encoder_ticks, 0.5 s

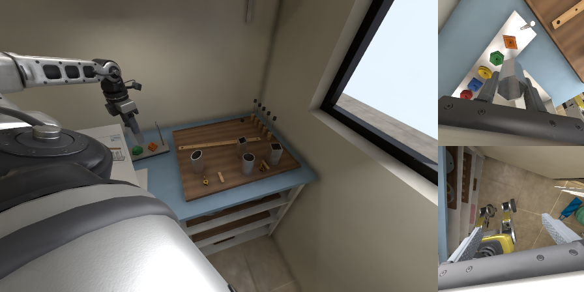R joints -4 131 43 130 -37 86 -124, 249 -205 406, 0 0 -100, 0 -100 0, 110. L joints 58 109 -78 87 -78 73 -19, 229 636 171, 0 -1 -100, 8 -100 0, 44. Torso joints 461. Base. Head 43 44. Camera 100 56 539, 53 49 -69, 68 -73 0
2004,3538,2535,3531,1629,3026,639,110,2712,3292,1163,3033,1157,2882,1833,44,461,0,0,2048,2537,2543

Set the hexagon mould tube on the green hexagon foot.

2004,3538,2535,3531,1629,3026,639,110,2695,3245,1095,2892,1204,2820,1738,33,461,0,0,2048,2537,2543
